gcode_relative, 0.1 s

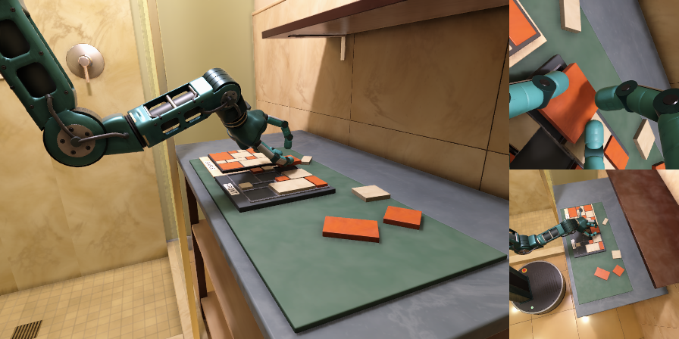R 616 29 73, 82 -10 -56, 18 -89 42, 35, tips 0 -33 152, 9 5 144, -30 17 152. Base. Camera 212 -599 271, 43 85 -31, 89 -46 -5

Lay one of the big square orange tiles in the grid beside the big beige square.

G91 G1 X-0.1 Y-0.1 Z0.5 A0.0 B0.0 C0.0 S20.2
